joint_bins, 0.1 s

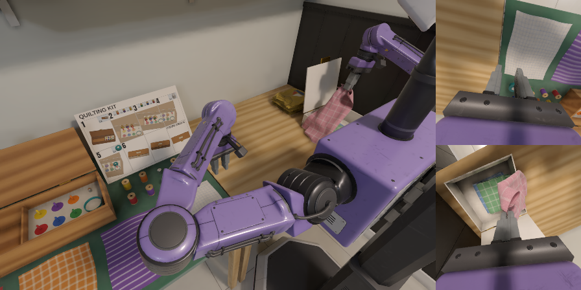R joints 140 95 65 113 -22 -137 87, 385 -419 253, 4 19 -98, 20 96 19, 2. L joints 151 83 40 137 -40 -113 89, 347 287 180, 0 0 -100, -1 100 0, 29. Torso joints 692. Base. Camera -65 541 717, 64 -38 -67, -53 -85 -2

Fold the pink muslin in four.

128 129 126 126 126 128 122 8 128 128 128 128 128 128 128 77 128 128 128 128
